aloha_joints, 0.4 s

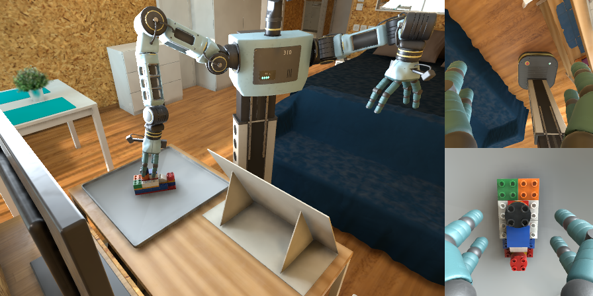R joints -8 127 -55 122 -108 25 36, 224 -551 109, 0 -26 -97, -100 1 0, 79, tips 19 -48 131, 19 48 131, -19 47 131, -19 -47 131. L joints 119 42 -103 86 -69 98 -47, 508 214 393, 0 0 -100, 0 -100 0, 112, tips 19 66 131, 19 -66 131, -19 -66 131, -19 66 131. Torso joints 772. Base. Camera 1164 -471 733, -83 19 -52, 23 97 -2
[2.071, 0.732, -1.797, 1.493, -1.213, 1.714, -0.826, 1.00, 0.019, 0.066, 0.131, 0.019, -0.066, 0.131, -0.019, -0.066, 0.131, -0.019, 0.066, 0.131, -0.148, 2.225, -0.964, 2.137, -1.891, 0.439, 0.635, 0.71, 0.019, -0.048, 0.131, 0.019, 0.048, 0.131, -0.019, 0.047, 0.131, -0.019, -0.047, 0.131, 0.772, 0.000, 0.000, 0.000]

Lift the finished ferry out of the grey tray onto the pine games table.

[2.070, 0.732, -1.798, 1.494, -1.213, 1.713, -0.826, 1.00, 0.019, 0.066, 0.131, 0.019, -0.066, 0.131, -0.019, -0.066, 0.131, -0.019, 0.066, 0.131, -0.176, 2.123, -0.944, 2.087, -1.994, 0.474, 0.705, 0.71, 0.019, -0.047, 0.131, 0.019, 0.047, 0.132, -0.019, 0.047, 0.131, -0.019, -0.048, 0.131, 0.772, 0.000, 0.000, 0.000]
